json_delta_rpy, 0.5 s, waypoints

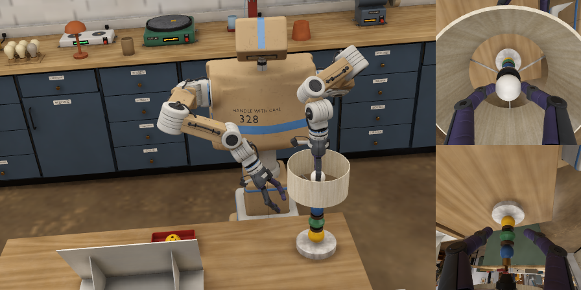R 387 13 168, 23 51 -83, -91 41 0, 55, tips 0 -36 146, 0 35 147. L 439 130 309, 0 0 -100, -99 14 0, 40, tips 0 29 146, 0 -28 147. Base. Camera 1934 -184 1328, -86 0 -51, 4 100 -7

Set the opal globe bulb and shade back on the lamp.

{"right": {"position": {"x": 0.0, "y": 0.1, "z": -0.2}, "rotation": {"roll": -0.1, "pitch": 0.0, "yaw": 0.0}, "thumb": {"thumb_x": 0.0, "thumb_y": -0.2, "thumb_z": 0.0}, "index": {"index_x": 0.0, "index_y": 0.3, "index_z": 0.0}}, "left": {"position": {"x": 0.0, "y": 1.0, "z": -12.5}, "rotation": {"roll": 0.1, "pitch": 0.0, "yaw": 0.0}, "grip": 0.20, "thumb": {"thumb_x": 0.0, "thumb_y": -17.5, "thumb_z": -5.7}, "index": {"index_x": 0.0, "index_y": 25.4, "index_z": -8.2}}, "base": {"forward": 0.1, "left": 0.2, "turn_left": 0.0}}
